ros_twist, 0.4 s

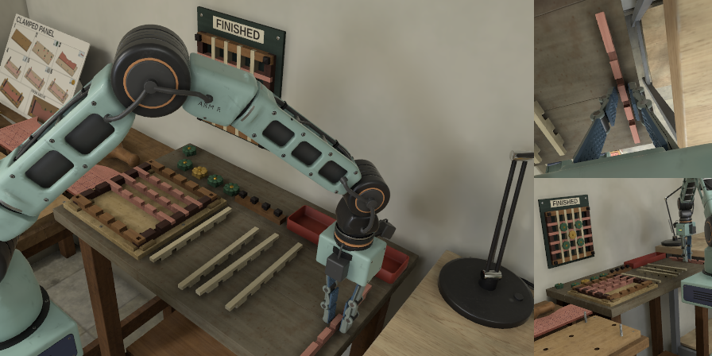R 442 -378 28, 0 0 -100, 0 -100 0, 23. Base. Camera -151 -636 725, 67 50 -55, 62 -78 5

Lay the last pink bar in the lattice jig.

twist: {linear: {x: 0.001, y: 0.000, z: -0.007}, angular: {x: 0.00, y: 0.00, z: -0.02}}
gripper: {position: 0.006}
cmd_vel: {linear: {x: 0.000, y: 0.000}, angular: {z: 0.000}}
